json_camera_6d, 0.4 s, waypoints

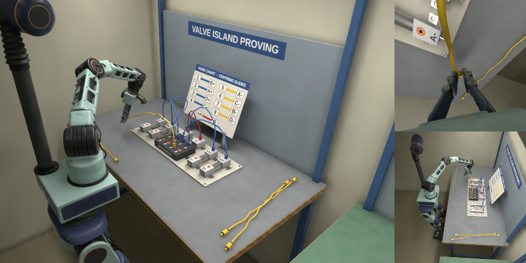R -417 -75 1773, -37 78 51, -17 49 -86, 15. Base. Camera 899, 2 -88 -48
{"arm": {"position": [-0.417, -0.075, 1.773], "rotation": [0.914, 0.403, 0.045, -0.171, 0.485, -0.857], "gripper": 0.015}, "base": [0.000, 0.000, 0.000]}

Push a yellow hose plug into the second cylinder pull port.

{"arm": {"position": [-0.406, -0.129, 1.734], "rotation": [0.990, 0.071, 0.118, 0.068, 0.487, -0.871], "gripper": 0.000}, "base": [0.000, 0.000, 0.000]}
